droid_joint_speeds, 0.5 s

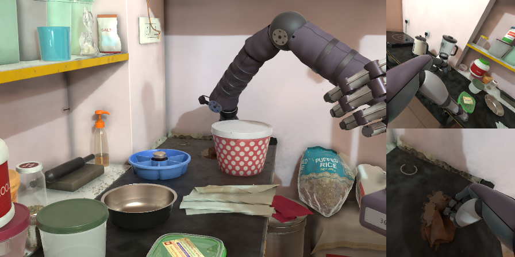R joints 44 35 -43 88 -11 28 87, 136 -843 15, 24 -5 -97, -80 -57 -17, 0, tips 13 49 136, 22 47 141, 2 43 139, -12 42 136, -28 45 121. L joints -76 -1 -60 111 36 20 5, 565 49 365, 13 -83 -54, -99 -12 -4, 114, tips 15 24 137, 21 -109 141, 4 -109 141, -13 -110 136, -28 -111 118. Torso joints 464. Camera 995 347 439, -52 -82 -23, -85 53 0

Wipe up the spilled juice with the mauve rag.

[0.22, 0.11, 0.16, -0.32, 0.05, 0.15, -0.09, 1.00, 0.000, 0.000, 0.000, 0.000, 0.000, 0.000, 0.000, 0.000, 0.000, 0.000, 0.000, 0.000, 0.000, 0.000, 0.000, 0.00, 0.00, 0.00, 0.00, 0.00, 0.00, 0.00, 0.00, 0.000, 0.000, 0.000, 0.000, 0.000, 0.000, 0.000, 0.000, 0.000, 0.000, 0.000, 0.000, 0.000, 0.000, 0.000, 0.000]
